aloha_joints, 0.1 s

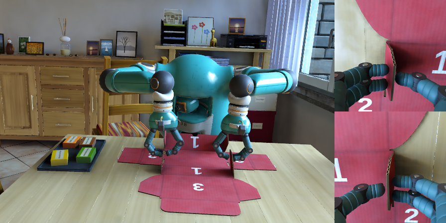R joints 117 47 -68 69 -90 93 -43, 639 -112 45, 3 5 -100, 1 -100 -5, 9, tips 0 -16 130, 12 11 130, -12 9 131. L joints 123 47 -79 67 -83 87 -42, 645 100 44, 4 -6 -100, 0 -100 6, 8, tips 0 15 130, 12 -10 131, -12 -10 131. Torso joints 310. Base. Camera 1584 -83 422, -97 -2 -24, -3 100 3
[2.145, 0.816, -1.375, 1.170, -1.442, 1.522, -0.739, 0.06, 0.000, 0.015, 0.130, 0.012, -0.010, 0.131, -0.012, -0.010, 0.131, 2.043, 0.827, -1.186, 1.210, -1.566, 1.631, -0.742, 0.07, 0.000, -0.016, 0.130, 0.012, 0.011, 0.130, -0.012, 0.009, 0.131, 0.310, 0.000, 0.000, 0.000]

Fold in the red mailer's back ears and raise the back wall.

[2.164, 0.821, -1.413, 1.182, -1.452, 1.530, -0.732, 0.00, 0.000, 0.011, 0.130, 0.012, -0.005, 0.131, -0.012, -0.005, 0.131, 2.056, 0.835, -1.218, 1.227, -1.581, 1.633, -0.733, 0.00, 0.000, -0.011, 0.130, 0.012, 0.006, 0.130, -0.012, 0.004, 0.131, 0.312, 0.000, 0.000, 0.000]
